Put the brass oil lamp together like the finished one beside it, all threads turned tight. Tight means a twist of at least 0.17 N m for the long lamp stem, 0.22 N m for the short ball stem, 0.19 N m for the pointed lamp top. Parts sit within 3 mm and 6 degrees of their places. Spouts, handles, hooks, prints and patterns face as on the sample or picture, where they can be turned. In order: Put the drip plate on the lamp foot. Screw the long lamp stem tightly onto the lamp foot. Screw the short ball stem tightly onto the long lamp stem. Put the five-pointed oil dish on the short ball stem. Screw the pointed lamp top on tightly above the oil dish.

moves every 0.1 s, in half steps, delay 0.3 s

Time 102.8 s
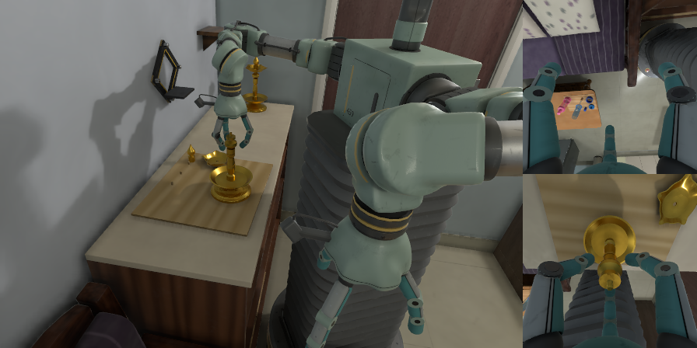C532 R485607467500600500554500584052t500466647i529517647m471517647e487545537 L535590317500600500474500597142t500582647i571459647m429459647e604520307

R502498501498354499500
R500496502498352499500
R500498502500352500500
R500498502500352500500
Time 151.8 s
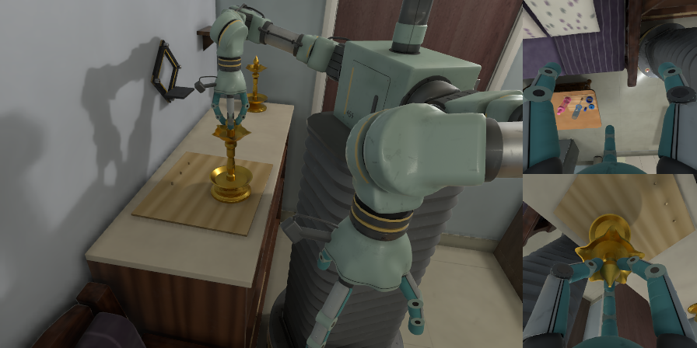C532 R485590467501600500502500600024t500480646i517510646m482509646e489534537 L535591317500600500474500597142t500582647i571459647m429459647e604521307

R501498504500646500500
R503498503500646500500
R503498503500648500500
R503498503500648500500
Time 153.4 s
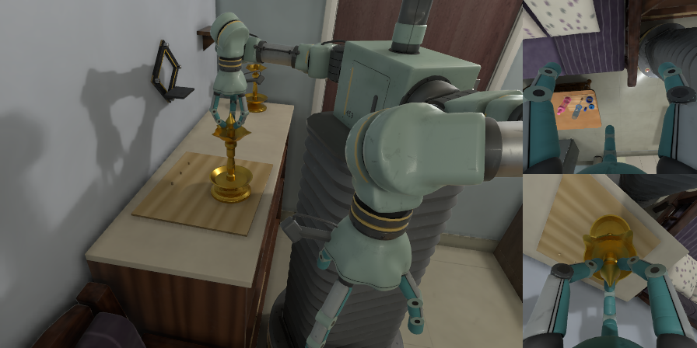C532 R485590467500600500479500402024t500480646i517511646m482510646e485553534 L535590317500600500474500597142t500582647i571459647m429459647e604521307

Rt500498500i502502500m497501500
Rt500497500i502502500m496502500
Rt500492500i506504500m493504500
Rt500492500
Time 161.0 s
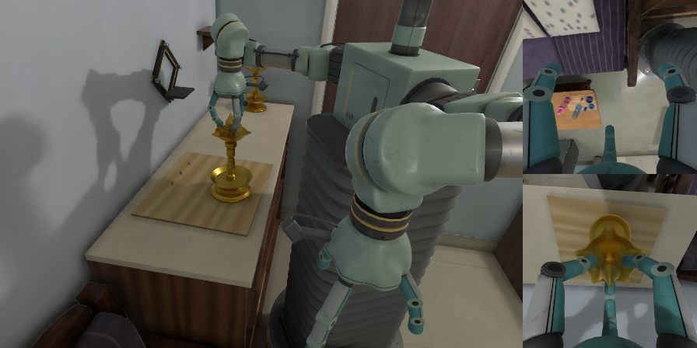C532 R485591467500600500439500421044t500470646i525515646m474515646e485556533 L535590317500600500474500597142t500582647i571459647m429459647e604521307

R503498503500362500500
R503498503500354500500
R503498503500354500500
R502498501498354500500
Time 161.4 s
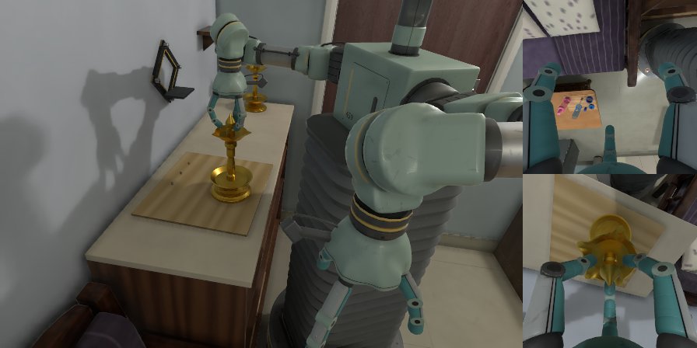C532 R485591467500600500474500403044t500470646i526515646m474515646e485554534 L535590317500600500474500597142t500582647i571459647m429459647e604521307

R502498501498354499500
R502498501500352500500
R500498502500352500500
R500496502500352500500
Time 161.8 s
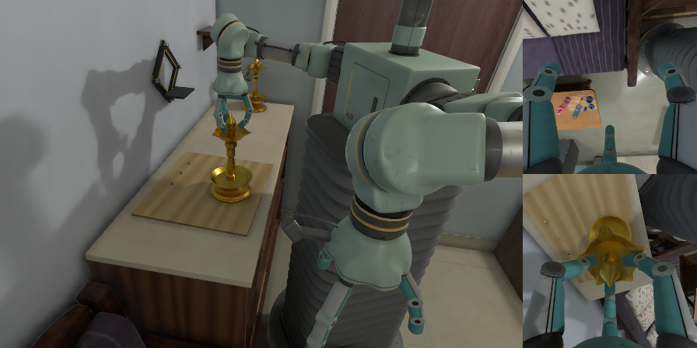C532 R485591467500600500554500416044t500470646i526515646m474515646e486548535 L535590317500600500474500597142t500582647i571459647m429459647e604521307

R503496503500354500500
R503496503498354500500
R503498503498354500500
R503498503500352500500
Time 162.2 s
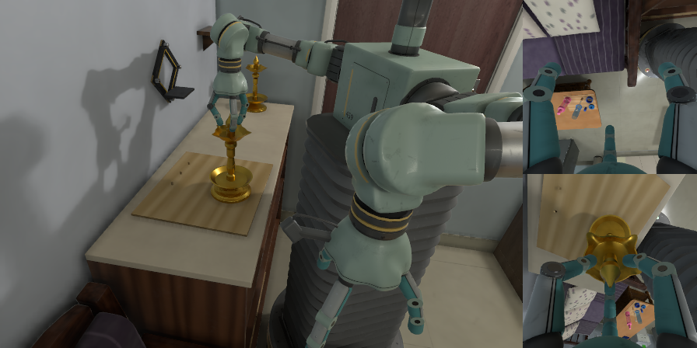C532 R485591467500600500599500483044t500470646i526515646m474515646e487543536 L535590317500600500474500597142t500582647i571459647m429459647e604521307

R500498502500352500500
R500498502500352500500
R500498502500352500500
R503498503500354500500
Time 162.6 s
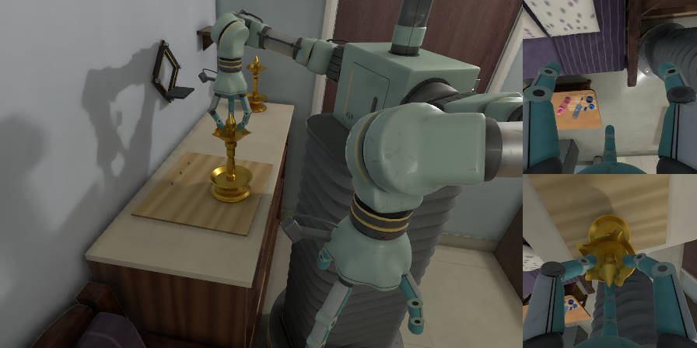C532 R485591467500600500572500569044t500470646i526515646m474515646e489537537 L535590317500600500474500597142t500582647i571459647m429459647e604521307

R503498503498354500500
R502498501498354499500
R502498501500352498500
R502498501500352500500t500508500i493496500m507496500
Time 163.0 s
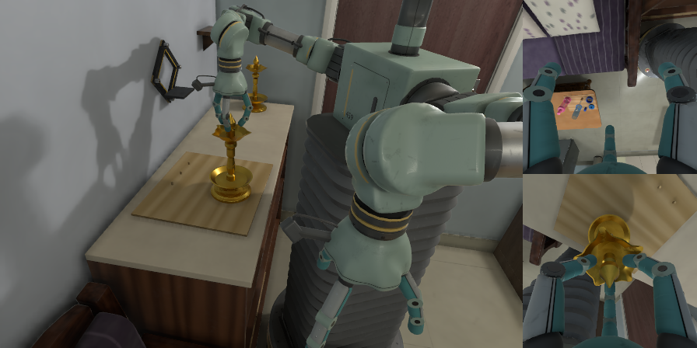C532 R485591467500600500497500600044t500470646i526515646m474515646e490533537 L535590317500600500474500597142t500582647i571459647m429459647e604521307

R500498502500352500500t500511500i490494500m510494500
R503498503498378500500t500511500i490494500m510494500
Rt500504499i495497498m505497498
R501498504500492500500t500514493i482490490m518490490
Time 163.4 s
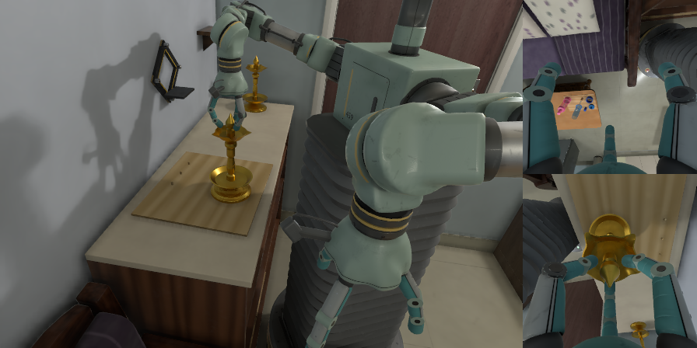C532 R485591467500600500431500573037t500474646i523513647m477513647e490531537 L535590317500600500474500597142t500582647i571459647m429459647e604521307

R501498504500560500500t500525485i469482477m531482477
R500498502500606500500t500531480i463478469m537479469
R502496501500632500500i463479468m536479469
R502496501500638500500i464479469
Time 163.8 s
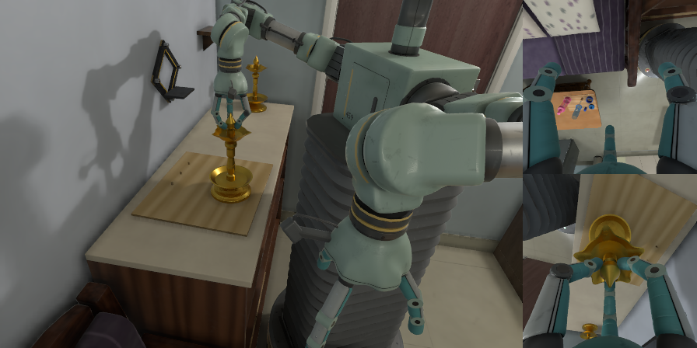C532 R485591467500600500409500542024t500480646i518510646m483510646e491529537 L535591317500600500474500597142t500582647i571459647m429459647e604521307

R501496504500640500500
R501496504500640500500
R501496504500640502500
R503496503500640502500
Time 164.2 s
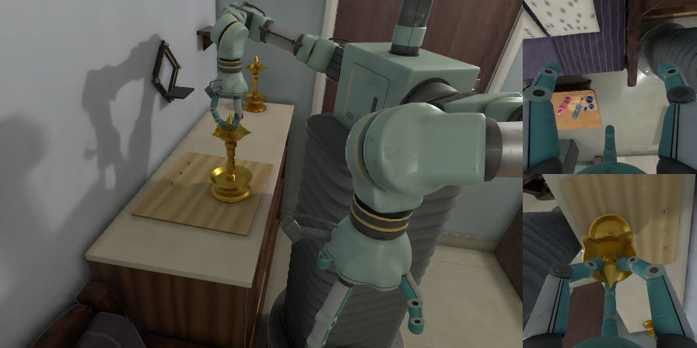C532 R485591467501600500459500591023t500481645i517510646m484510645e490532537 L535590317500600500474500597142t500582647i571459647m429459647e604521307

R501498504502640500500
R501498504500642500500
R501498504500642500500
R503500503500642500500
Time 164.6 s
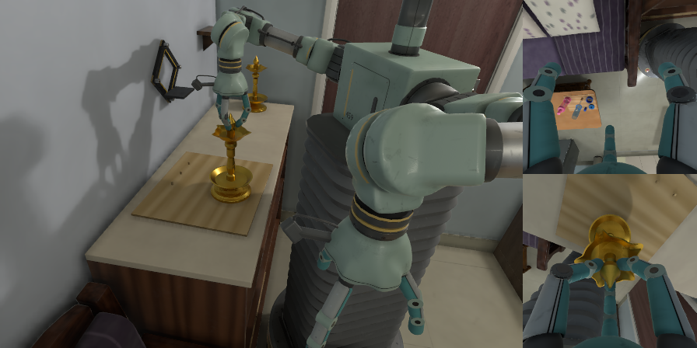C532 R485591467500600500536500593023t500481645i517510646m483510645e489535537 L535591317500600500474500597142t500582647i571459647m429459647e604521307

R503500503500640500500
R503500503500640500500
R503502503502640500500
R503502503502634500500
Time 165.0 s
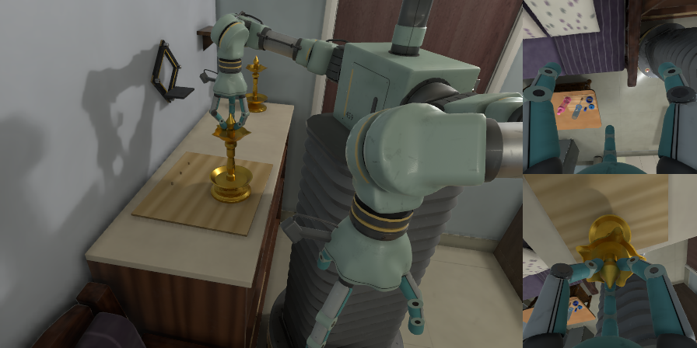C532 R485591467500600500592500539023t500481645i517510646m484510645e488539537 L535590317500600500474500597142t500582647i571459647m429459647e604521307

R503502503500624500500
R503502503500608500500i463479469m534477471
R503502503500592500500
R503504503500576498500
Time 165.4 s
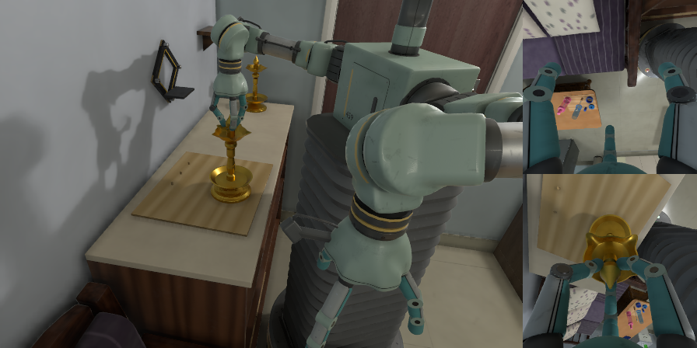C532 R485592467500600500593500463023t500481645i518509645m485511645e487544536 L535591317500600500474500597142t500582647i571459647m429459647e604521307

R503504503500564498500i462480468m532476471
R503504503500554500500
R503504503500544500500
R503506503500538500500
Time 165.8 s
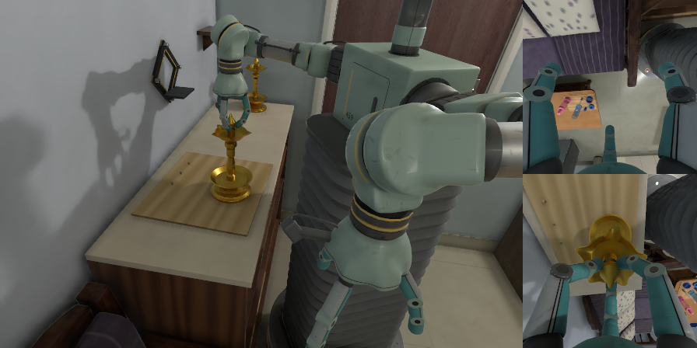C532 R485592467500600500563500422022t500481645i518508645m485511645e487547536 L535590317500600500474500597142t500582647i571459647m429459647e604521307

R503506503500532500500i462482469m531475472
R503506503500530500500
R503506503500528500500
R501506504500526498500
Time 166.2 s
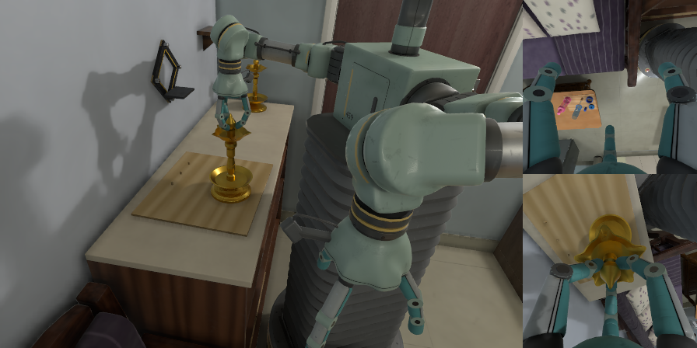C532 R485592467500600500541500409022t500481645i518508645m486511645e486549535 L535591317500600500474500597142t500582647i571459647m429459647e604521307

R501506504500524498500
R503506503500522500500i460484468m530474472
R503506503500520500500
R503506503500520500500t501529482i459485469m528472473
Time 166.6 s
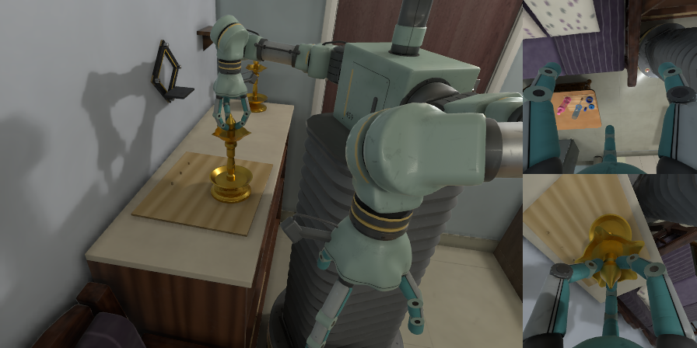C532 R485592467500600500527500404022t500481645i519507645m486512644e486550535 L535591317500600500474500597142t500582647i571459647m429459647e604521307

R503506503500518500500
R503506503500514500500
Rt501529482i458486469m527471473
hold
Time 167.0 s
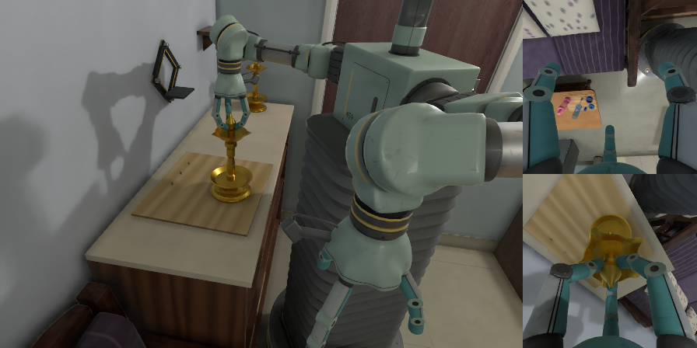C532 R484592467500600500516500401022t500481645i520507645m487512644e486551535 L535590317500600500474500597142t500582647i571459647m429459647e604521307

hold
R501506504500508500500
R501506504500514500500t501529482i458487469m527470473
R501506504500518500500
R501506504500518500500t501529481i457488468m526470472
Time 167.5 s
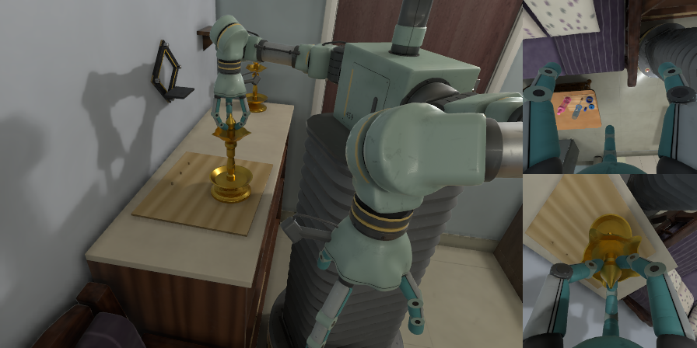C532 R484592467500600500512500401022t500481645i520507645m487512644e486551535 L535590317500600500474500597142t500582647i571459647m429459647e604521307

R501506504500514500500t501529481m526469472
Rt501529482
Rt501529482i457489468
Rt501529482m525468473
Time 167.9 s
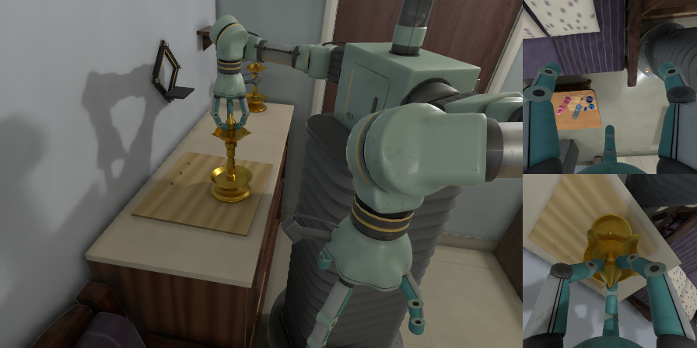C532 R484592467500600500505500400022t500481645i520507645m487512644e486552535 L535590317500600500474500597142t500582647i571459647m429459647e604521307

Rt502529482i456489468
Rt502529482
R500506502500506500500t502529482i456489468
R501506504500512500500t502529482
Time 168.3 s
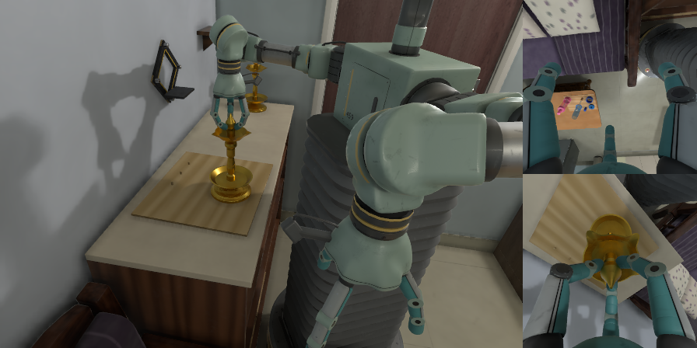C532 R484592467500600500502500400022t500481645i520507645m487512644e486552535 L535590317500600500474500597142t500582647i571459647m429459647e604521307

R501506504500516500500t502529481i456490467m525467472
R501506504500520500500t502529481
R501506504500518500500t502529481m524467472
Rt502529481m524466472
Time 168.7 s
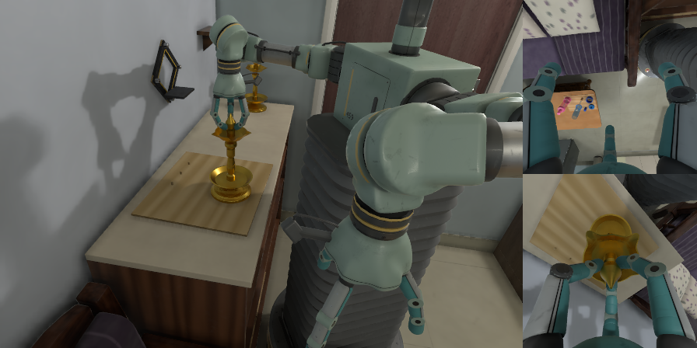C532 R484592467500600500501500400022t500481645i520507645m487511644e486552535 L535590317500600500474500597142t500582647i571459647m429459647e604521307

Rt502529482i455491467
Rt502529482
Rt502529482
Rt502529482m524465472
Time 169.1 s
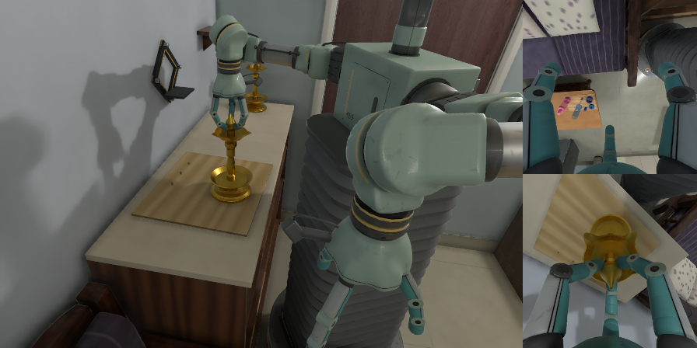C532 R484592467500600500493500400022t500481645i519507645m486511644e486553535 L535590317500600500474500597142t500582647i571459647m429459647e604521307

Rt502529482
R502506501500512500500t502529482i455492467
R503506503500520500500t502529482m523465472
R503506503500526500500t502529482
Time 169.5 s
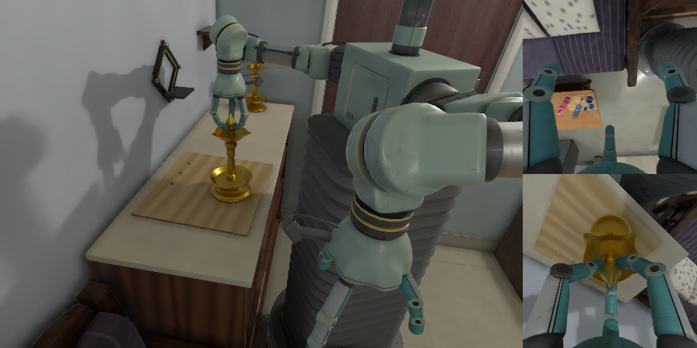C532 R484592467500600500493500400022t500481645i519508645m486511644e486553535 L535590317500600500474500597142t500582647i571459647m429459647e604521307

R503506503500526500500t502529482
R502506501500520500500t503529482i455492467m523464472
Rt503529482
Rt503529482
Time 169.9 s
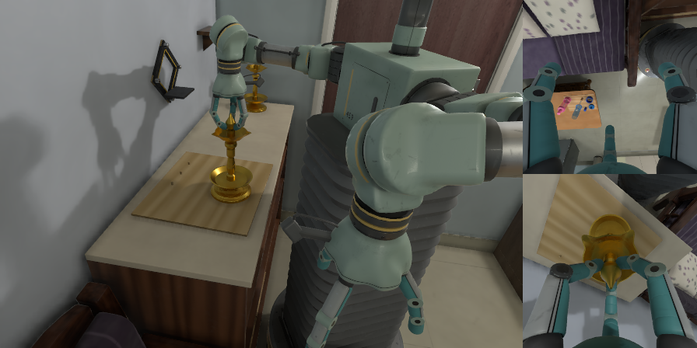C532 R485592467500600500485500401022t500481645i519508645m486511644e486553534 L535590317500600500474500597142t500582647i571459647m429459647e604521307

Rt503529481i454493466
Rt503529481m523463471
Rt503529481i454494466
R503502503500502500500t501516492i471492484m517479486
R503500503500498500500t500501500i499500500m501500500
R505496503500494500500t500499500i501501500m499500500
R505492503500492500500t500498500i501502500m497500500
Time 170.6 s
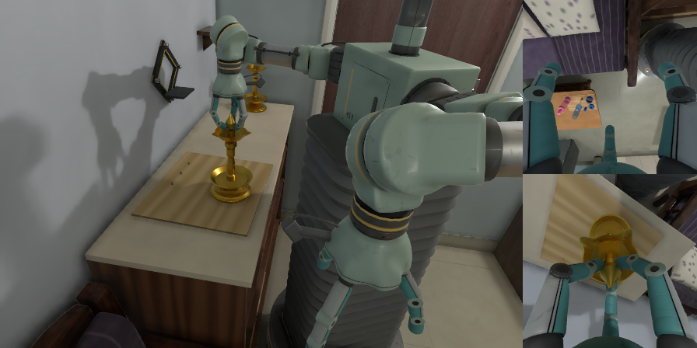C532 R485592467500600500480500402022t500481645i519507645m486511644e486554534 L535590317500600500474500597142t500582647i571459647m429459647e604521307

R505490503500466500500t500497500i501502500m497500500
R502492501500426500500t500493500i504505500m492502500
R502494501500412500500t500493501i504506501m491502501
R500498502500432500500i504505501m492502501
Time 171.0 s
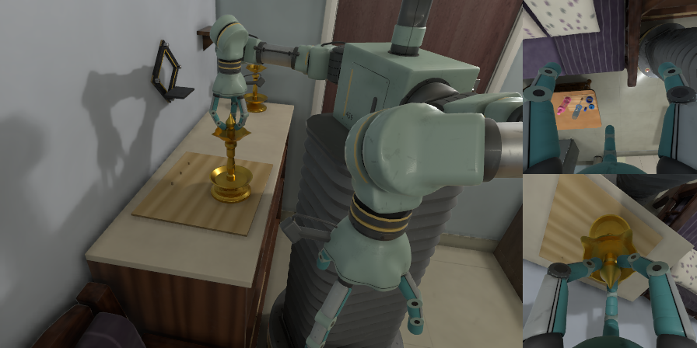C532 R485592467500600500483500401029t500478645i522508645m483514645e486553534 L535591317500600500474500597142t500582647i571459647m429459647e604521307

Ri502503501m496501501
Rt500499501
hold
Rt500499500
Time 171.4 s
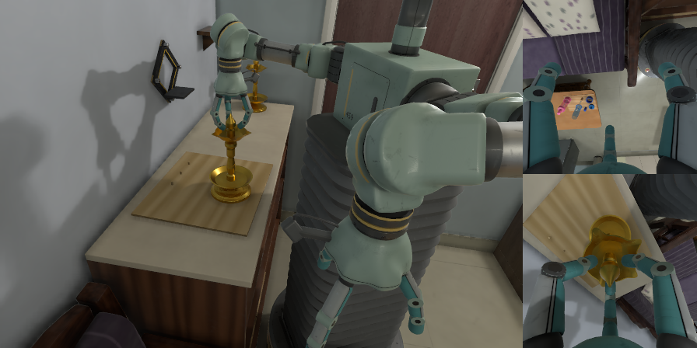C532 R485591467500600500524500403043t500471646i526514646m475515646e486550535 L535590317500600500474500597142t500582647i571459647m429459647e604521307

Rt500508500i493496500m506496500
Rt500512500i490495500m510494500
Rt500512500i489494500m510494500
Rt500504498i495497498m505497498
Rt500515492i480489488m518489489
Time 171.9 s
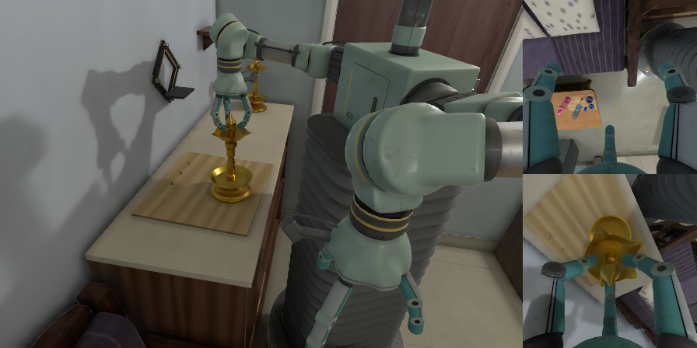C532 R485591467500600500526500403041t500472647i525514647m475515646e486549535 L535590317500600500474500597142t500582647i571459647m429459647e604521307

Rt500526484i468481475m531482477
R502498501t500527484i467481475m531482477
R502502501t500522488i472484481m526485483
R502506501498504500500
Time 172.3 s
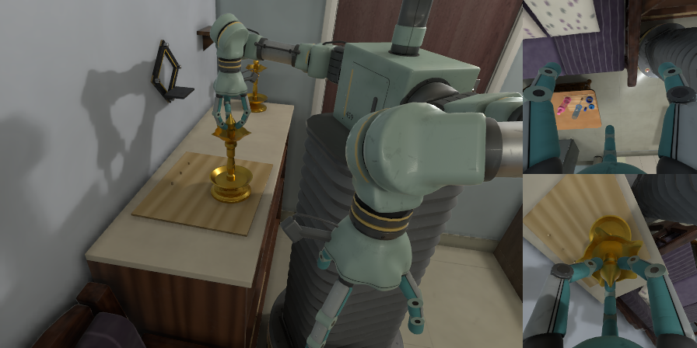C532 R485591467501600500526500403025t500480646i518510646m482511646e486550535 L535590317500600500474500597142t500582647i571459647m429459647e604521307

R502508501498512500500
R500510502500518500500t500523487i470483479m527484481
R500508502500522500500t500526485i467481475m531482477
R500508502500522500500t500529482i464480471m533480473
R500506502500520500500t500530481i462480469m534478472
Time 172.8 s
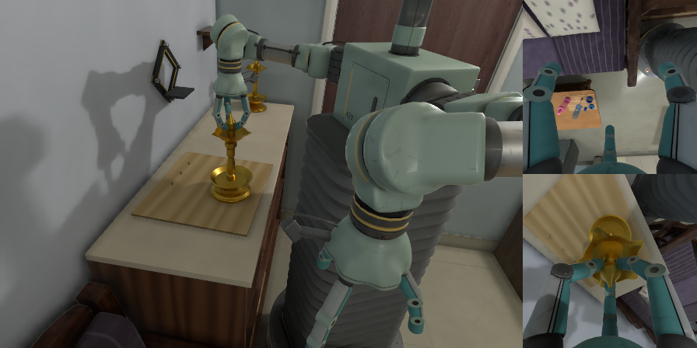C532 R485592467500600500524500403023t500481645i518510646m483510645e486550535 L535590317500600500474500597142t500582647i571459647m429459647e604521307

R500506502500518500500m533478472
R500506502500516500500i461482469m532477472
R500506502500516500500
R500506502500514500500
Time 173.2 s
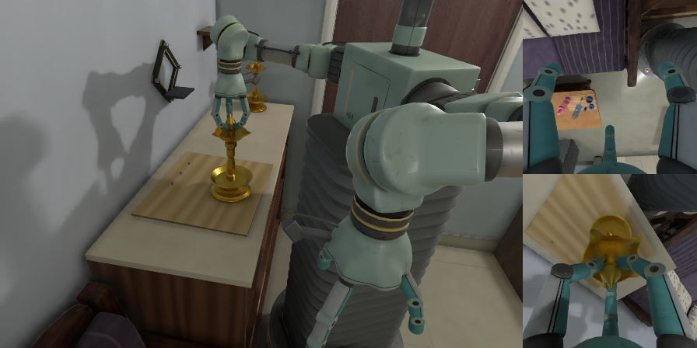C532 R485592467500600500513500401022t500482645i519508645m485512644e486551535 L535590317500600500474500597142t500582647i571459647m429459647e604521307

R502506501500514500500i459484468m530475473
R502506501500512500500
R503506503500512500500
R501506504500510500500i459486469m528474474
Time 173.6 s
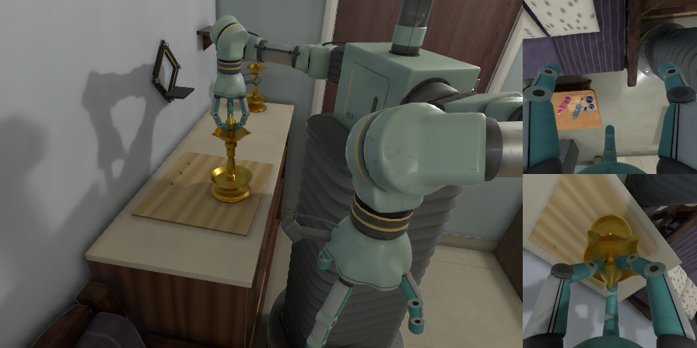C532 R485592467500600500504500400022t500482645i520506645m487512644e486552535 L535590317500600500474500597142t500582647i571459647m429459647e604521307

R502506501500510500500
R502506501500510500500t501529482i458487469m527472474
hold
hold
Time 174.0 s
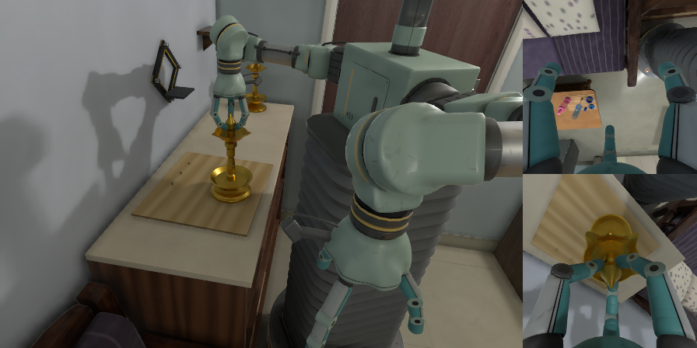C532 R484592467500600500499500400022t500482645i520506645m487513644e486552535 L535590317500600500474500597142t500582647i571459647m429459647e604521307

Rt501529481i457488468m526471473
R502504501500504500500
Rt501529482i456489468m526470474
hold
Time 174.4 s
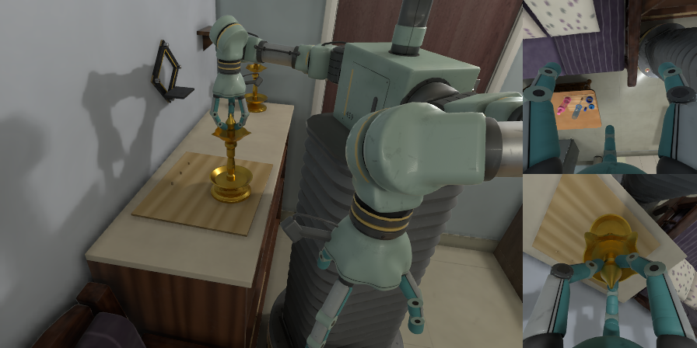C532 R484592467500600500496500400022t500482645i520506645m487513644e486552535 L535590317500600500474500597142t500582647i571459647m429459647e604521307

Rt501523488i463488476m523477480
R505502503500500500500t500508497i487496495m508492496
R505498503500496500500t500499500i500500501m499500500
R507494502500490500500t500498500i501501500m498501500
R507488502500488500500t500501499i499500499m500499499
R505474503500486500500t500500499i499501499m500499499
R505456503500484500500t500497500i502502500m498501500
R504424501500476500500t500486501i511510501m486505501
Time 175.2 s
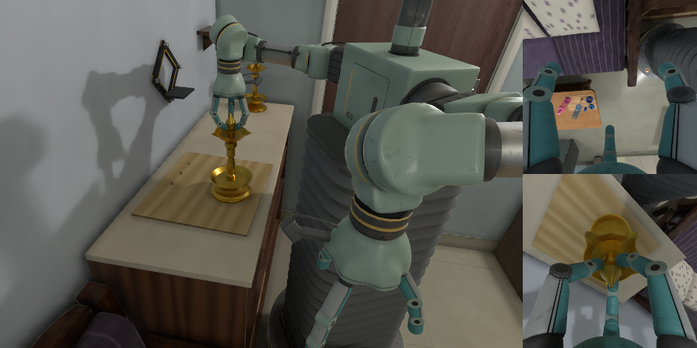C532 R484592467500600500498500400027t500479646i523506646m486514645e486552535 L535591317500600500474500597142t500582647i571459647m429459647e604521307

R510402499500468500500t500493501i503506501m490501501
R542402493500462500500t500489500i507508500m487504501
R578422488500460500500t500496500i502504500m495501501
R609448482500462500500t500490500i508506500m491504500
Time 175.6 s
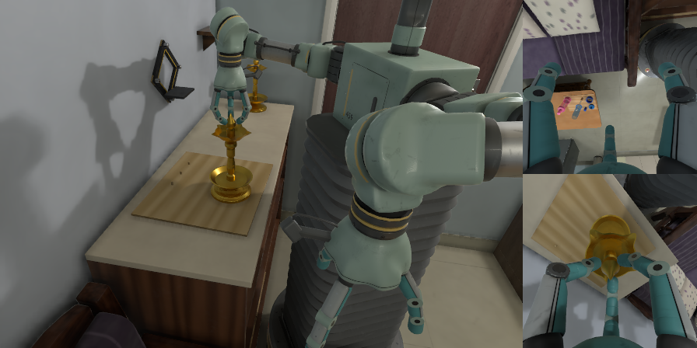C532 R485586467501600500508500400036t500474646i525509646m481516645e486547534 L535590317500600500474500597142t500582647i571459647m429459647e605521307

R619468482500468500500t500496500i504503500m496501500
R603480484500476500500t500492500i507505500m492503500
R578488490500482500500
R544494495
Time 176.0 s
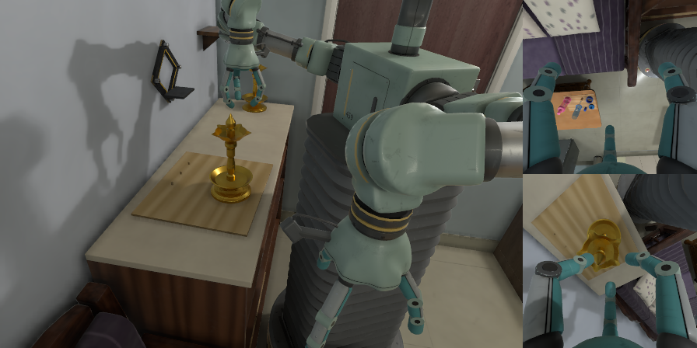C532 R495572465500600500529500404056t500464646i531517646m470519646e486537530 L535590317500600500474500597142t500582647i571459647m429459647e604521307

hold
hold
hold
hold
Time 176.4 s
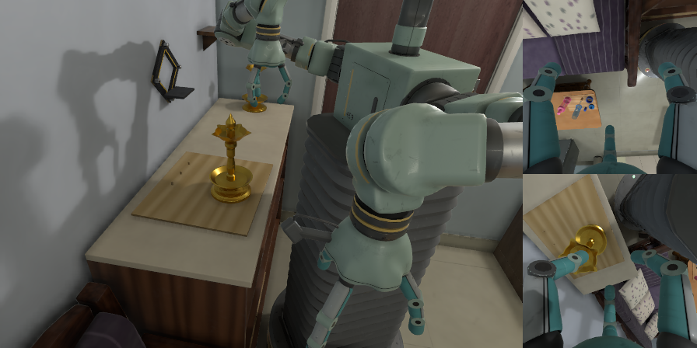C532 R509570462499600500541501409071t500456646i537521646m462521646e483536522 L535591317500600500474500597142t500582647i571459647m429459647e604521307

hold
hold
hold
hold
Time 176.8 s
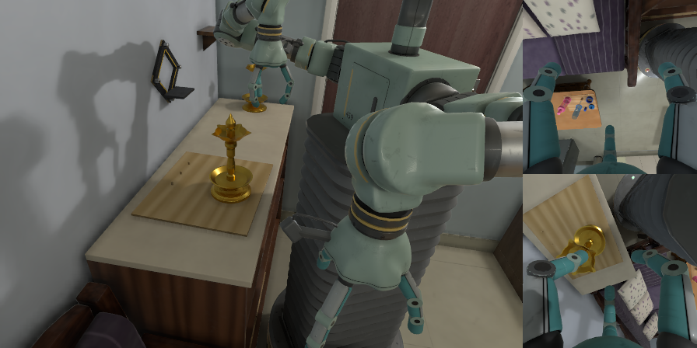C532 R509570463500600500541500409072t500456646i538522646m462522646e483536522 L535590317500600500474500597142t500582647i571459647m429459647e604521307

hold
hold
hold
hold
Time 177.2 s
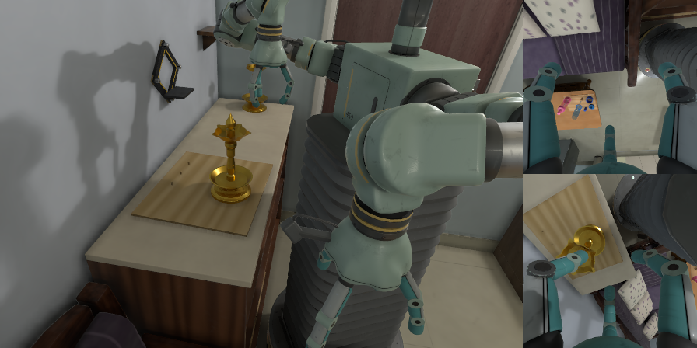C532 R509570462500600500541500409072t500456646i538522646m462522646e483536522 L535590317500600500474500597142t500582647i571459647m429459647e604521307

hold
hold
hold
hold
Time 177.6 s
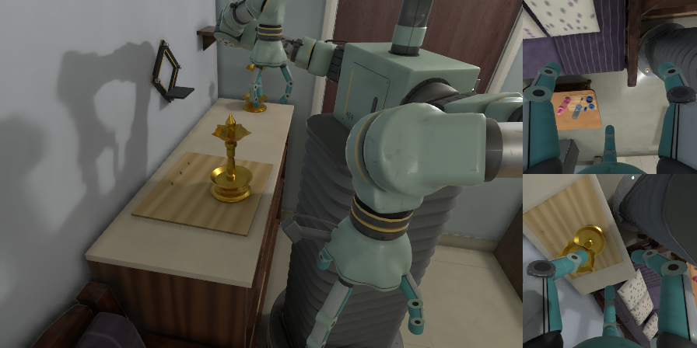C532 R509570462500600500541500409072t500456646i538522646m462522646e483536522 L535590317500600500474500597142t500582647i571459647m429459647e604521307

done
